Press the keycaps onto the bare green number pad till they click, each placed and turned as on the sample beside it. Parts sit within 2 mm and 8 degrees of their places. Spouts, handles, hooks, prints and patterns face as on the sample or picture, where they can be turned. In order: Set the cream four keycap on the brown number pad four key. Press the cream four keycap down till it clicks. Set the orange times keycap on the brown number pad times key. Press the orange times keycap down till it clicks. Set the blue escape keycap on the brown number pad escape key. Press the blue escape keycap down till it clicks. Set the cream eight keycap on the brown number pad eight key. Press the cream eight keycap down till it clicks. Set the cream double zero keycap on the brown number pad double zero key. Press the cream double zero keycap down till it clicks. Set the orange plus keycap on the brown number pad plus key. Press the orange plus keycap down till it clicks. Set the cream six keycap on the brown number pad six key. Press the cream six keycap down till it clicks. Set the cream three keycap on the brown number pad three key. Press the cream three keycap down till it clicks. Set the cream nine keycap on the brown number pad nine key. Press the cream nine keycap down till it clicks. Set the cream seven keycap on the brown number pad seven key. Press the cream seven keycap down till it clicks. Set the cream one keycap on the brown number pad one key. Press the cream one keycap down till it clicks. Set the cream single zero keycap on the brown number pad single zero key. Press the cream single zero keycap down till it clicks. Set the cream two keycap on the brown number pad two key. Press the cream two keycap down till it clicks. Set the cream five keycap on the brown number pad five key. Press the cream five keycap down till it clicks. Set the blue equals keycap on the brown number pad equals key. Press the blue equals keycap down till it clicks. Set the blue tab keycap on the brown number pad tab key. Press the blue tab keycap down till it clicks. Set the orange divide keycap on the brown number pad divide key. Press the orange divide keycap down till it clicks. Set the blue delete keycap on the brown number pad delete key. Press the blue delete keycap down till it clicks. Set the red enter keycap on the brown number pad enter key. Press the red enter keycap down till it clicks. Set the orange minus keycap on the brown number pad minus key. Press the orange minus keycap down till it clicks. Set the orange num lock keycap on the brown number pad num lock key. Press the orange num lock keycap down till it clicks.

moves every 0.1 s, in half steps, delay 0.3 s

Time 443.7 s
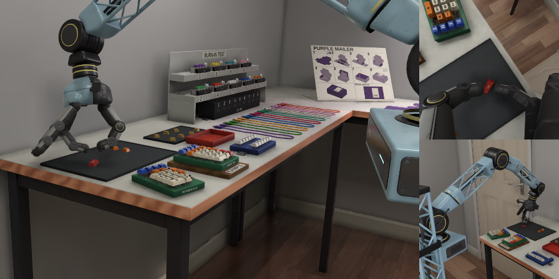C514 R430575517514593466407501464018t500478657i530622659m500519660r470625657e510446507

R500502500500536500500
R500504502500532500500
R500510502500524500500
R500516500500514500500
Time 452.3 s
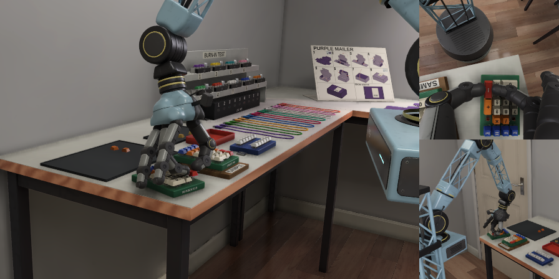C514 R490576487525593472430498429010t500481658i530611668m500515661r470609668e534415497

hold
hold
hold
hold
R502502498
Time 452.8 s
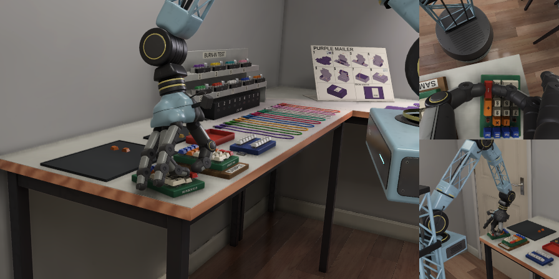C514 R489577487525593472430498429010t500481658i530611668m500515660r470609668e534416497

hold
R502500498
R502500498
hold
Ri500499500r500501500
hold
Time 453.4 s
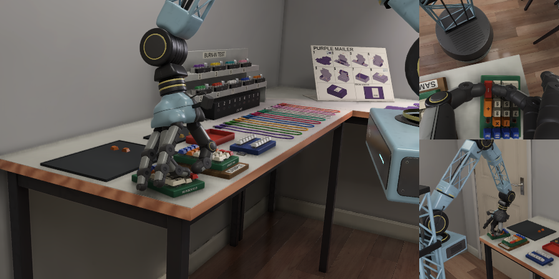C514 R490577486525593472430498429008t500482658i530611668m500513660r470609668e534415497

hold
R500496500
R500492500
R500488500
R500488502t500502500
R498490504m500499500
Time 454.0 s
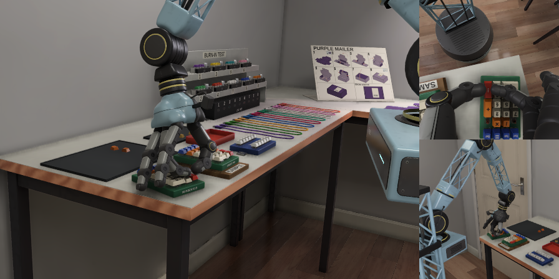C514 R490577486525593472430498429007t500482657i530610668m500513659r470610668e534415497

R496494504t500500501i500508495m500501501r500507495
R496498502t500503500i500515489m500498501r500514489
Rt500505500m500496501
Rt500505500
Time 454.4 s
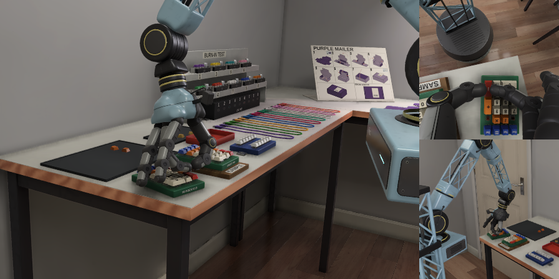C514 R490574487525593472430498429004t500484657i530610668m500511659r470611668e536414496

Rt500504500m500497500
R502502496502500498500t500499500m500499499
R502506494502500496500t500501499i500497503m500496498r500498502
R500512494i500493506r500493505
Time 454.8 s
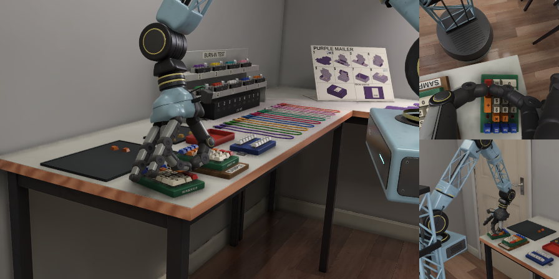C514 R489574487525593472430498429000t500487658i530624658m500509660r470623658e536414496

R500514498r500493506
R500514500r500493505
R500512500i500495503r500493505
R500512500i500495503
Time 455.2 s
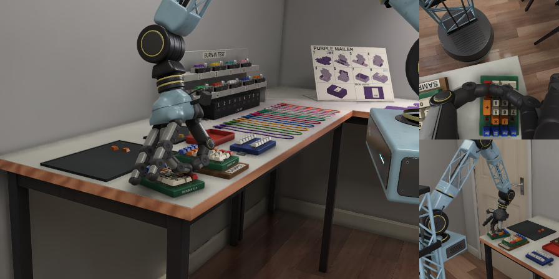C514 R489576486527593473430500429000t500488658i530622660m500508660r470621660e534415495

R500516500t500503499i500494504m500494497r500495503
Rt500504499i500493505m500493497r500492505
Ri500492505r500492505
R500512500500500500500i500492505r500492505
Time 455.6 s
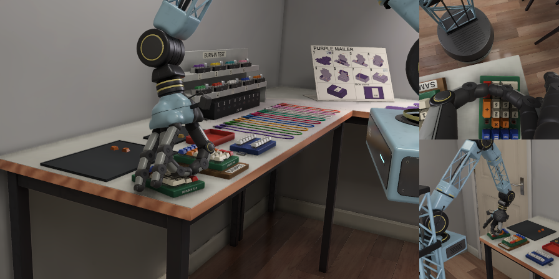C514 R489577486527593473430500429000t500488656i530614665m500507659r470613666e533416496

Ri500492505r500492505
R498504502t500503500i500494503m500494498r500494503
R496486504t500499501i500504497m500499500r500505497
R489468517500498500500t500493502i500516490m500508501r500516490
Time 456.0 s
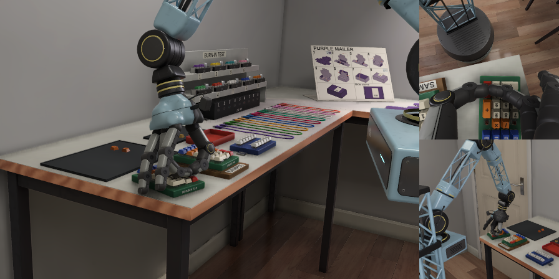C514 R490578486526593474430500429000t500489655i530606671m500507658r470604671e533416496

R469460544500494500500t500490502i500520487m500512501r500520487
R449470572500488498500t500492501i500517488r500518487
R438490589500486498500
R437502591500486498500
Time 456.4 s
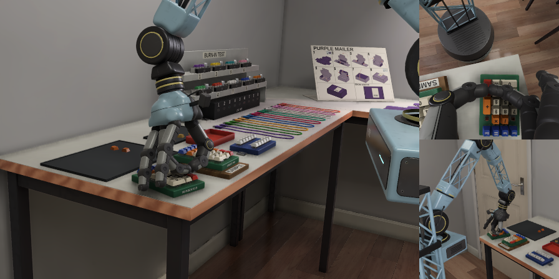C514 R489575487526593474430500429000t500487657i530608669m500509659r470607670e534415495

R437506593502486500500
R435508593502488500500
R435508591502488500500
R435508591502486500500
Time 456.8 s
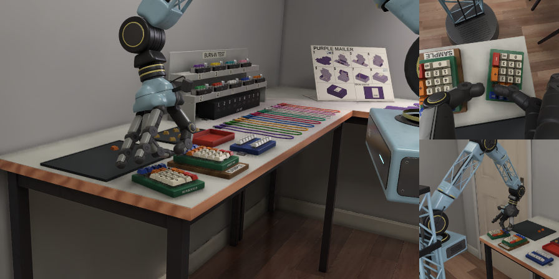C514 R476571506530593476437500422016t500479657i530623658m500519660r470624657e529423503

R435508591502486500500
R437508591502486500500
R437508591502486502500
R438510587502486502500
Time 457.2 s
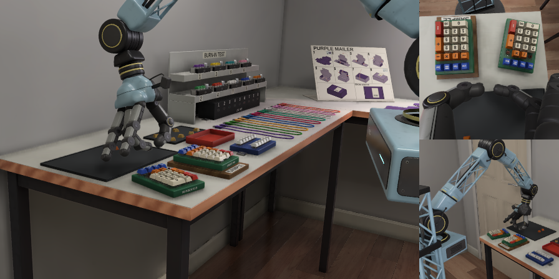C514 R464573522532592479444501417017t500479658i530623658m500519660r470624657e523431509

R446512576502488502500
R456516561502492500500
R473518538502494500500
R485518519
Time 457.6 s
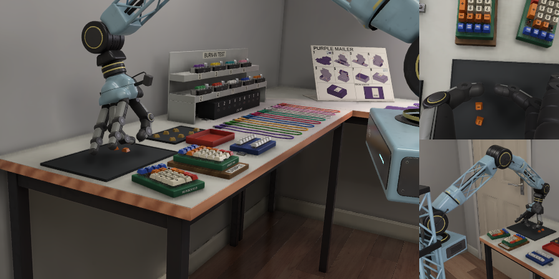C514 R450574543534593483454501411017t500479658i530623658m500519660r470624657e514449517

hold
hold
R500500500
hold
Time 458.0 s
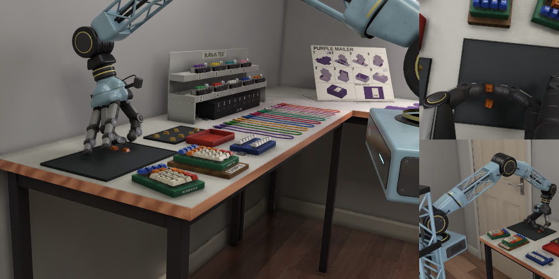C514 R444578550535592485457502410017t500479658i530623658m500519660r470624657e511456519

hold
hold
R500504498498502502500
R500510496496502502500
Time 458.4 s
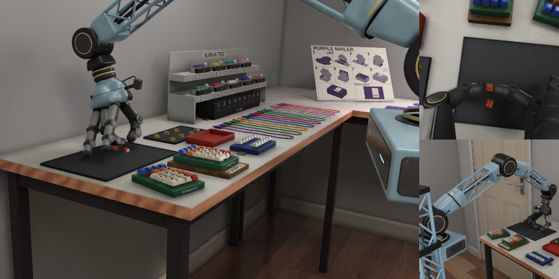C514 R444578551535593485457502410017t500479658i530623658m500519660r470624657e511456519

R500520496494502502500
R500526496
R500522498
R500512498
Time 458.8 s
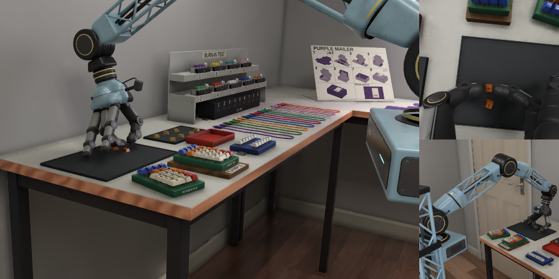C514 R444580550533593483456500410017t500479658i530623658m500519660r470624657e512457521

R500510498500500500500
Rr500499501
hold
Rr500499500
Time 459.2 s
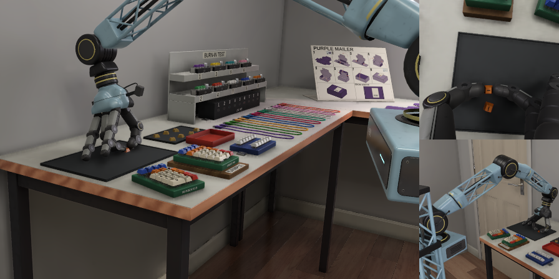C514 R444582550532593481456497410017t500479657i530623658m500519660r470626656e512458522

Rt500501501m500498500
Rt500505501m500495500
hold
Rt500504500m500495500r500501499
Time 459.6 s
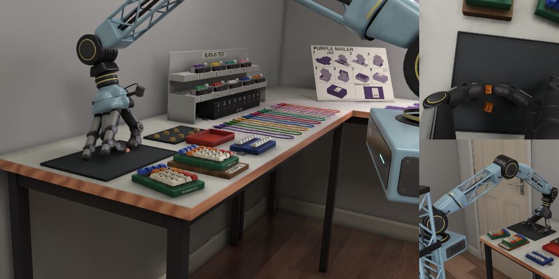C514 R444583550531593481456496410016t500479657i530623658m500519660r470624657e512458522

Rt500499500m500499500
Rt500500499i500499500m500497498r500499501
Ri500497502r500497503
Rt500502499i500497503m500497498r500495504
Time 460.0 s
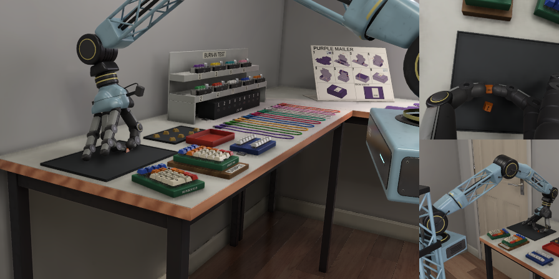C514 R444582550531593481456496410010t500482658i530623658m500515661r470624658e512458522

Ri500499500m500497499r500495505
R502512500
R502518500i500499501r500493506
R502524500i500495504
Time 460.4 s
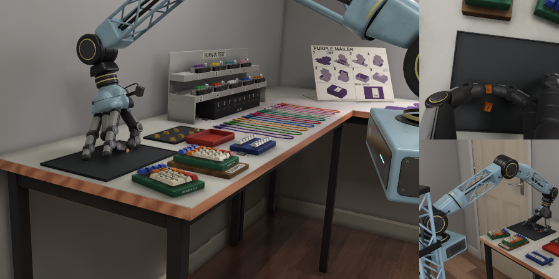C514 R444582550531593480456496410010t500481658i530617663m500515660r470624658e512458522

R502530500
R502530498i500499501
Rt500501501i500499500
R502526498i500500499r500493506
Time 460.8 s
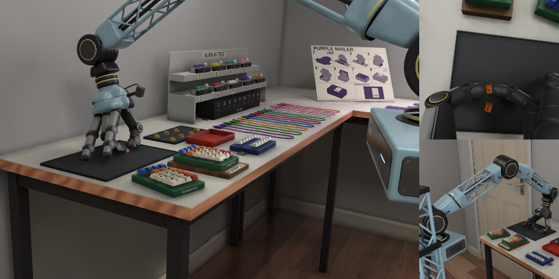C514 R444583550531593480456496410011t500482656i530615665m500516660r470625657e512458523

R502524498
R502520500i500499501
R502516500
R502514500
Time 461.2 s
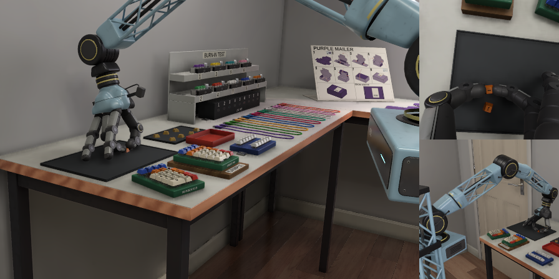C514 R444583550530593481456496410011t500482656i530613666m500516659r470625657e513458523

R502510500
R502508500
R502506500
R502502500
R502500500r500493506
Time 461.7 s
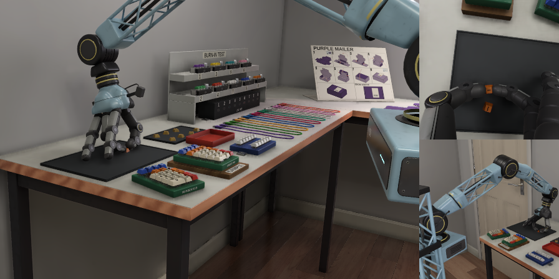C514 R444583550531593480456496410011t500482657i530612667m500516660r470625657e512458522

R502496500
R502492500
R502486500r500493506
R502482500
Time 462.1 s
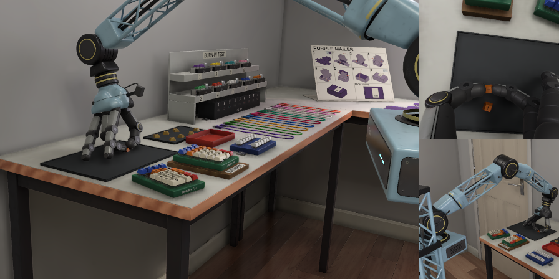C514 R444582550531593481456496410010t500482658i530612667m500515660r470624658e512458522

R500484500t500501500m500499500
R500488500r500499500
Rt500500501i500507495m500501501r500504496
Rt500503500i500513489m500498501r500509492
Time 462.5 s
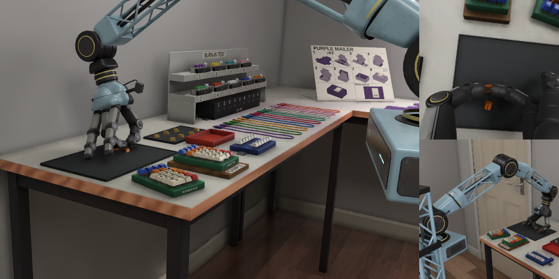C514 R444579550532593482456498410006t500483657i530612667m500512659r470617664e513456521

R500500500t500505500m500496501
Rt500499500i500507494m500503500
Rt500495500m500508500
R500498500t500493500m500509500
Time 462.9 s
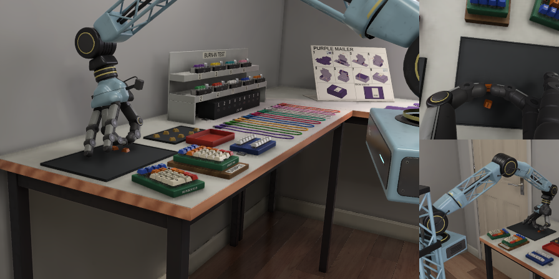C514 R444578550533593482456498410005t500483658i530618663m500512660r470620661e513456521

hold
hold
hold
hold
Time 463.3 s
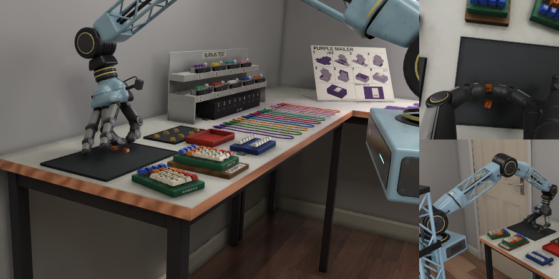C514 R444578550533593482456498410012t500482658i530625657m500517660r470625657e513456521

hold
R500504500502498500500
R500508500502494500500
R500520498500492500500
R500528498500492500500
R502526498500494500500
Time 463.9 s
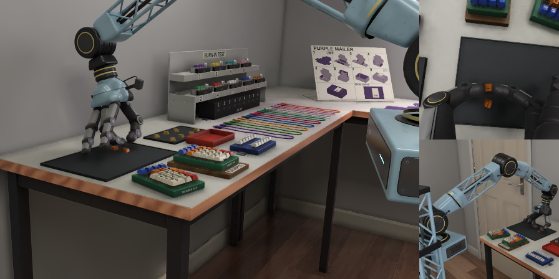C514 R444578550533593483457499410017t500479658i530625657m500519660r470625657e512456520

R500514498
Rr500499501
Rr500498502
Rt500499501
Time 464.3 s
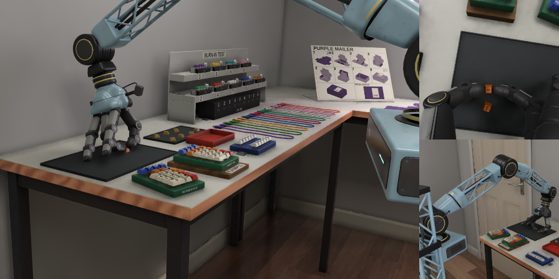C514 R444582550533593484461498408017t500479658i530625657m500519660r470626655e512458521

Rr500497503
hold
R502504498t500499501r500497503
R504504498r500497503
Rt500499501
R504506496r500498501
Rr500499501
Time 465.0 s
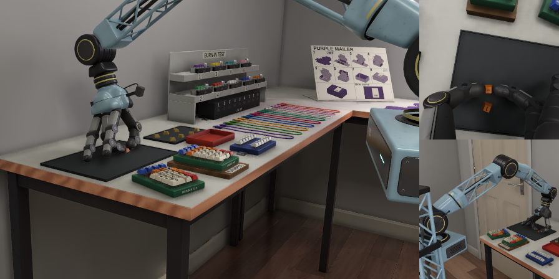C514 R444582550532593483461497408017t500479658i530625657m500519660r470626656e512458521

Rr500499501
R502508498r500498502
Rt500499501r500499501
Rt500501501m500498500r500498502
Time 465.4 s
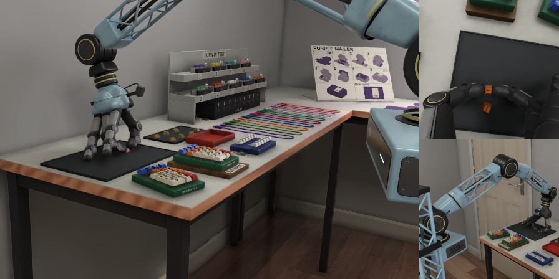C514 R444582549532593483460497408017t500478658i530625657m500519660r470625657e512457521

Rt500504500m500495500r500499501
Rt500504500m500495500
Rt500504500m500495500r500499501
Rt500499501m500499500
Rt500500499i500497503m500497498r500497503
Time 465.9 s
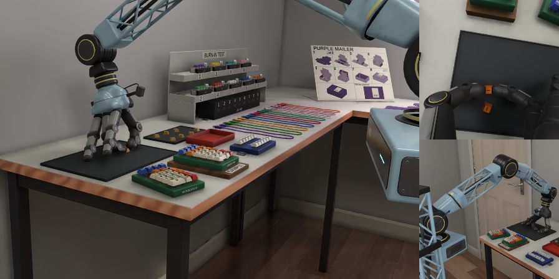C514 R444583550532593483461497408012t500481658i530625657m500516660r470626656e512458521

Ri500494505r500495505
Rt500501499i500494505m500496498r500493506
Ri500495504m500497499
R502512498i500494504r500492507
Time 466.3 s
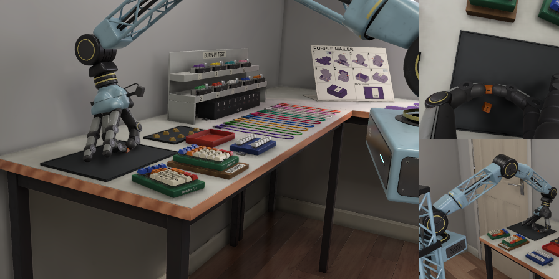C514 R444583550532593483461497408011t500481657i530624658m500515660r470626656e512458521

R504518498
R504524498i500495504
R502530498
R502530498
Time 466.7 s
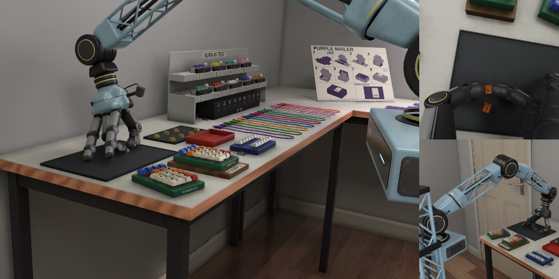C514 R444583549532593483461496408011t500481657i530614665m500515660r470625656e512458522

hold
R502526498
R502524498i500501499
R502520498
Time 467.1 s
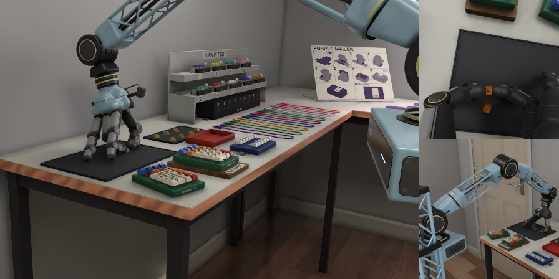C514 R444583549531593482461496408011t500481656i530612667m500516659r470626656e512458522

R502516498
R502514498i500499501
R502512498
R502508498
R502506500i500501499
R502502500
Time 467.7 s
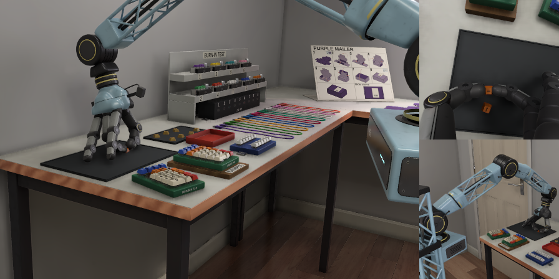C514 R444583549531593482461496408011t500481656i530613667m500515660r470625657e512458522

R504500500
R504496498i500499500
R504492500
R502486500
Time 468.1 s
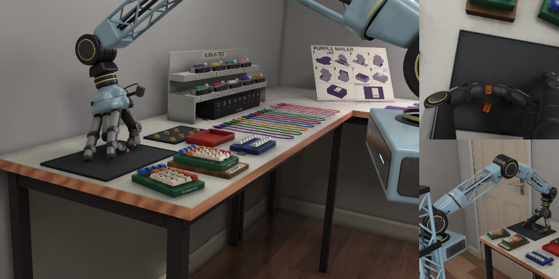C514 R444582549532593483461496408011t500481657i530613666m500515660r470624657e512457522

R502482500
R500484500
R500488500
hold
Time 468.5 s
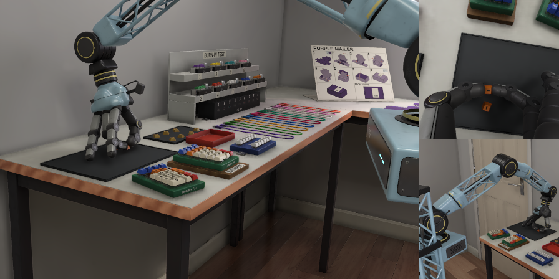C514 R445580549533593484461498408011t500481657i530611667m500515660r470619662e512456520

hold
hold
R509490485500502498500
R522478466500506500500
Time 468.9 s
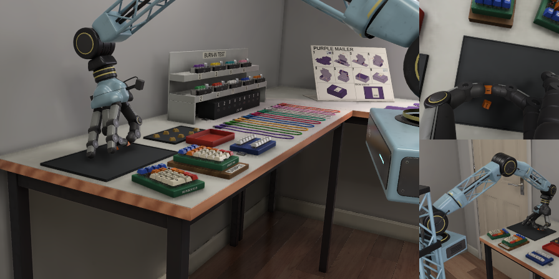C514 R445578549534593484461499408011t500481657i530611667m500515660r470618663e512455520

R538476439500512500500i500499501r500498501
R552482420500518500500
R559490407498522500500r500498502
R561490403498522500500r500495503
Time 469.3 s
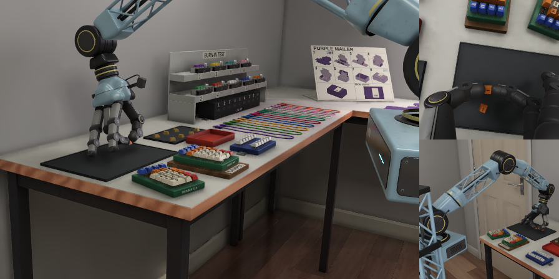C514 R449575543533593483457499410011t500481657i530611667m500515660r470617664e515448517

R563492403498520500500
R561492403498520500500r500498501
R561492405496520500500r500499501
R559492407496520500500r500499501
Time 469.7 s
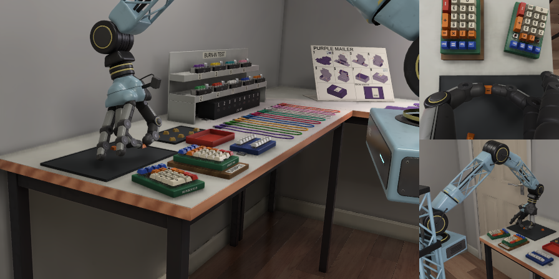C514 R459574526530593479446498416011t500481657i530611668m500515660r470612667e521437513

R554496416498518500500t500502499i500499501
R545500430498516500500
R531510456498512500500
R516516477
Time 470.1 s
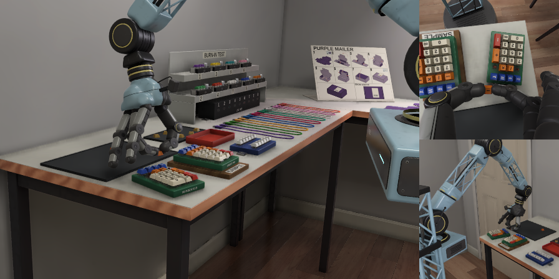C514 R473572504526593473433497425011t500481657i530610668m500515660r470610668e530422504

R505512490
hold
hold
hold
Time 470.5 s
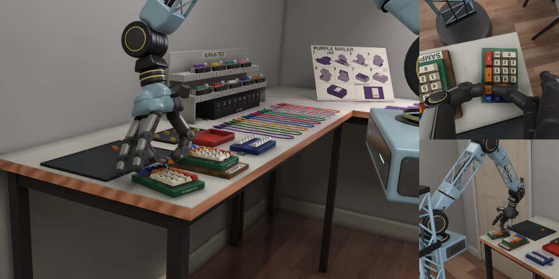C514 R477574498524593472430497429011t500481657i530610669m500515660r470610668e532420502

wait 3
R502506500
R502512500502500498500
R502514500
R500510498
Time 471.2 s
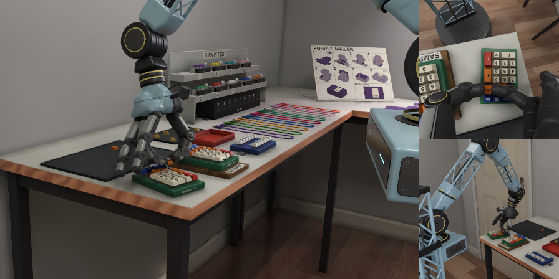C514 R477574498524593471430497429011t500481657i530610669m500515660r470610668e531420502

R502506500
R500504500
hold
hold
